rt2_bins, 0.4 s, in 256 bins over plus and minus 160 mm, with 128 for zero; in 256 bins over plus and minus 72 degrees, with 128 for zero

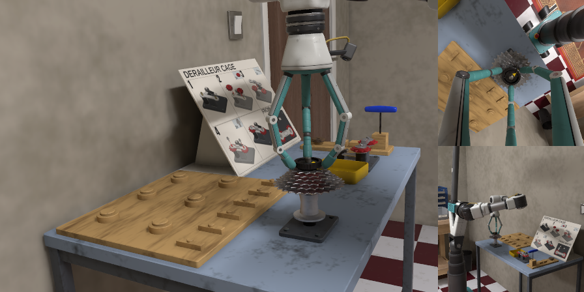R 351 -81 123, 0 0 -100, -37 93 0, 48, tips 0 -30 199, 27 15 199, -27 15 199. Camera 110 588 322, 51 -83 -23, -86 -51 -7

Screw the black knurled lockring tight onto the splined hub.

0 128 128 127 128 128 149 182 128 128 128 128 128 128 128 128 128
